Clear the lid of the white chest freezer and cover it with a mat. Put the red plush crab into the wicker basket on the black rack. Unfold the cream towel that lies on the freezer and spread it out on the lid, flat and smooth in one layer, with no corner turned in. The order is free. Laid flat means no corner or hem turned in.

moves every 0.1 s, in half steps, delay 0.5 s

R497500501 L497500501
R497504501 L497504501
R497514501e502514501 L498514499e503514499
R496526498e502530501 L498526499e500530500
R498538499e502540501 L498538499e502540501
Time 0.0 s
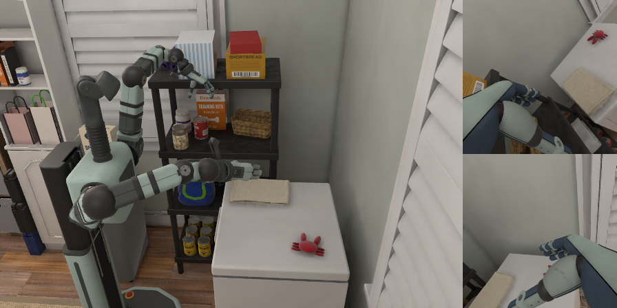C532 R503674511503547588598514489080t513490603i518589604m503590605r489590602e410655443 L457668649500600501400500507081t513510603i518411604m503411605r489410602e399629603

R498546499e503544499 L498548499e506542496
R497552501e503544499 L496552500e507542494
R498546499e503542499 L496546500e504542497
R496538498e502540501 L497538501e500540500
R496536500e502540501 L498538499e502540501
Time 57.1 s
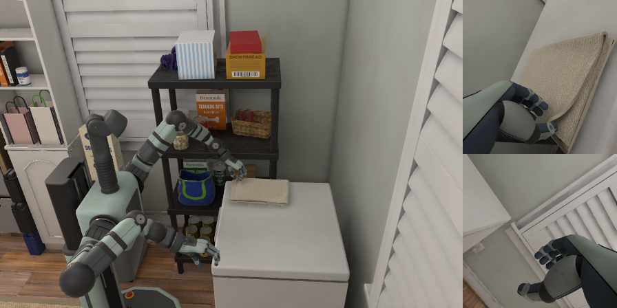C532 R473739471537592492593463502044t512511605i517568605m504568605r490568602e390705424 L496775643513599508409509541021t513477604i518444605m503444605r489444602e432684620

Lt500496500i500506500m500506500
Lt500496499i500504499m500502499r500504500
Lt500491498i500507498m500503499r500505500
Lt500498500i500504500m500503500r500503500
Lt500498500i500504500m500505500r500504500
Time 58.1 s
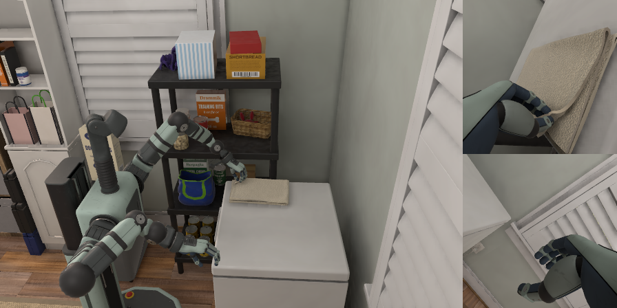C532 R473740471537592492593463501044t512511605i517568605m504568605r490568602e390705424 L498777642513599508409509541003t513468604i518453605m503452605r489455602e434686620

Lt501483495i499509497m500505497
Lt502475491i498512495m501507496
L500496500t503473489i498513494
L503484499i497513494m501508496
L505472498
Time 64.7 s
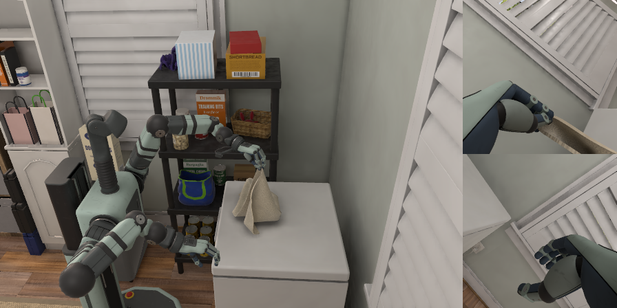C532 R473740471537592492593463501044t512511605i517568605m504568605r490568602e390705424 L520713566548581465435559547000t512464604i519462604m503457606r489462602e421672584

L494588446505508504500e539532496
L495586445506510505500e540536495
L493584444506510507500e540540495
L493578448506508507500e536542488
L493568453506508505500e534542494
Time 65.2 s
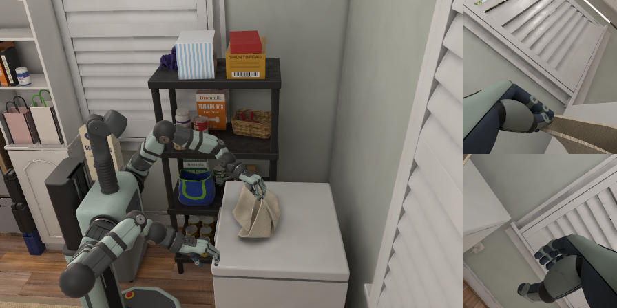C532 R473740471537592492593463501044t512511605i517568605m504568605r490568602e390705424 L518738550540585466436552556000t512464604i519462604m503457606r489462602e428678581

L494556457506510507500e529538494
L496546463504508506500e524534487
L491536467503506504500e518526491
L488528470e512520499
L485520475e507512499
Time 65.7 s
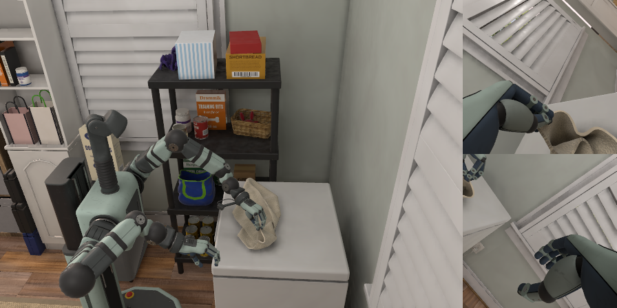C532 R473740471537592492593463501044t512511605i517568605m504568605r490568602e390705424 L517762534532589468438546564000t512464604i519462604m503457606r489462602e438687579

L485516480e505508498
L490508489e504506500
L494502499e502502501
Le500502500
hold
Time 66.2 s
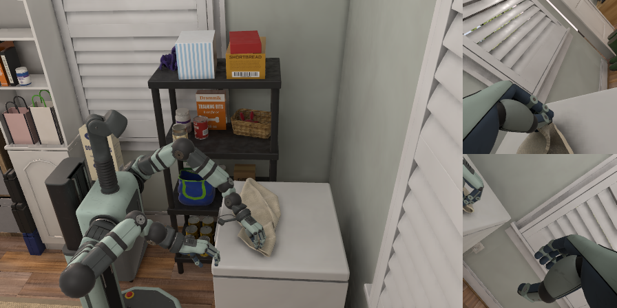C532 R473740471537593492593463501044t512511605i517568605m504568605r490568602e390705424 L516775523526592469440540569000t512464604i519462604m503457606r489462602e443695578

hold
hold
L504498497
L506498492t503484494i497507497m501507497r500499500
L506498492t501495498i498499500m500501498r500494500
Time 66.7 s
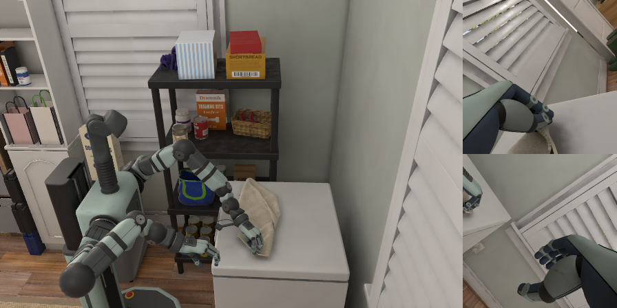C532 R473740471537592492593463501044t512511605i517568605m504568605r490568602e390705424 L514777520526591469440540569000t512464604i519462604m503457606r489462602e444696578

L504496495t501499500i500497501m500501499r500495500
L504494497t501503500i501493502m500497499r500493500
L501494498t502500500i500497501m500500499r500498500
L500492500t502503499i500496499m500497498r500496500
L500486500t501500500i500497500m500501499r501500500
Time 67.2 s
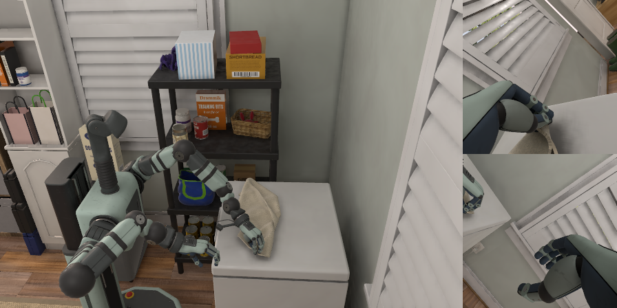C532 R473740471537592492593463501044t512511605i517568605m504568605r490568602e390705424 L514777519526591469440541569000t512464604i518461604m503457607r489462602e444697577

L496460503t501504499i500494499m501497498r500496500
L496434505t500502500i500496500m501498499r500498500
L494420508t500505500i500494500m501494499r500495500
L491422509500498500500t499503500i500497500m500495500r500497500
L492444512500488500500t499505500i500495500m500495501r500494500
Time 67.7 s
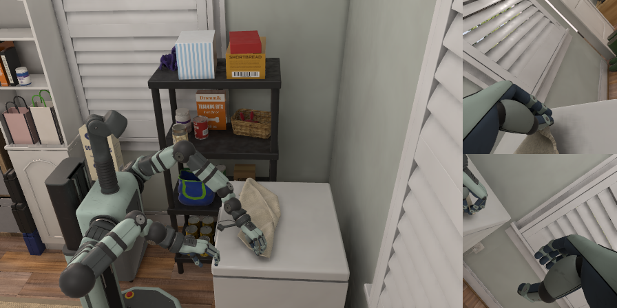C532 R473740471537592492593463501044t512511605i517568605m504568605r490568602e390705424 L516775518526591469440540569000t512467605i517457606m503454606r489455602e444697577

L494468517500478500500t500507500i500493500m499494501r500492500
L494484526500474500500t500510500i500490500m500492501r500492500
L496488536502472501500t500511500i500489500m500490500r500491500
L496490547502472501500t500512500i500489500m500489500r500490500e481478513
L497490554500470500500r500491500e486480524
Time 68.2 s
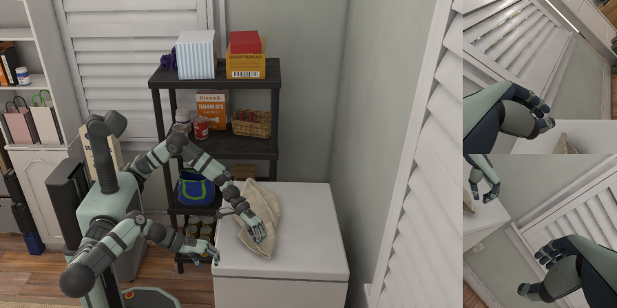C532 R473740471537592492593463501044t512511605i517568605m504568605r490568602e390705424 L515759519527591469440541569010t513471604i518450605m504449604r489450602e437687579

L500492566500470500500t500505500
L501492573502472501500
L501492582501472503500
L501494591499470502500
L502494600500470500500
